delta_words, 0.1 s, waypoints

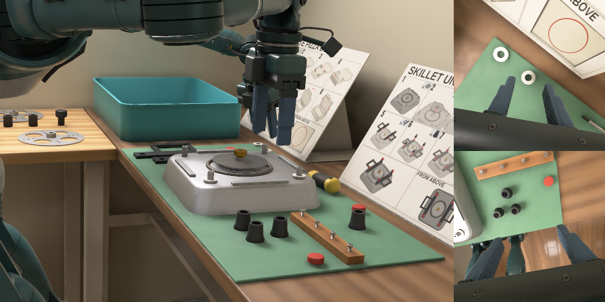R 81 236 1044, -1 100 0, 36 0 -93, 80. L 116 377 1661, 21 95 21, 71 0 -71, 42. Base. Camera 1241, 1 25 97, 100 -6 0

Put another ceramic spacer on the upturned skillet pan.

R right 0 tipaway 0 L right 4 down 22 away 4 B501501500
